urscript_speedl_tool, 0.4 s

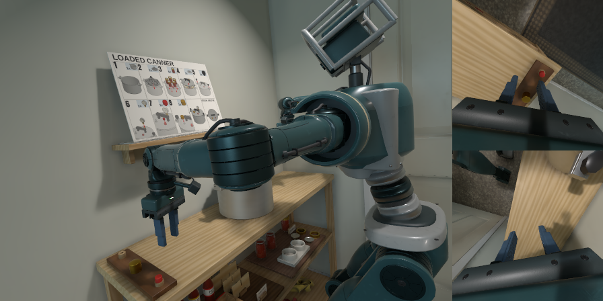R 303 162 1153, 1 100 -1, -98 1 21, 46. L -183 277 566, -5 100 4, -42 1 -91, 40. Base. Camera 397, -2 13 99, 99 12 0

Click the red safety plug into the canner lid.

speedl(in_tool([0.000, 0.000, 0.000, 0.00, 0.00, 0.00]), a=5) # right
rq_move(149) # right
speedl(in_tool([-0.018, 0.097, 0.122, -0.03, 0.17, -0.08]), a=5) # left
rq_move(163) # left
set_base([0.000, 0.000, 0.000])
